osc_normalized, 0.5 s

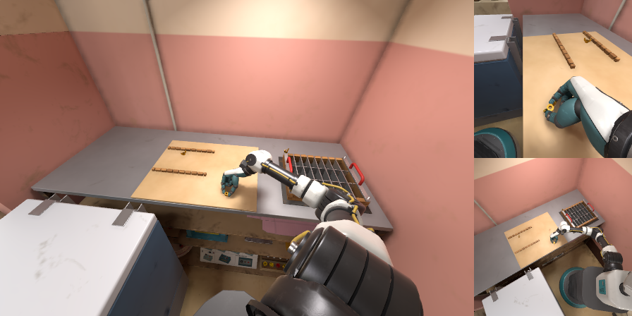R 435 -391 26, -13 53 -84, 99 12 -8, 6, tips 14 30 124, 16 59 125, 6 44 68, -10 41 60, -21 40 54. Base. Head -45 38. Camera 66 -67 630, 53 -56 -64, -71 -70 2

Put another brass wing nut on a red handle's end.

[-0.001, -0.001, -0.005, -0.006, 0.016, -0.007, 0.86, 0.000, -0.034, 0.007, -0.002, 0.028, 0.006, 0.000, 0.000, 0.000, 0.000, 0.000, 0.000, 0.000, 0.000, 0.000, 0.000, 0.000, 0.000, 0.000, 0.000]
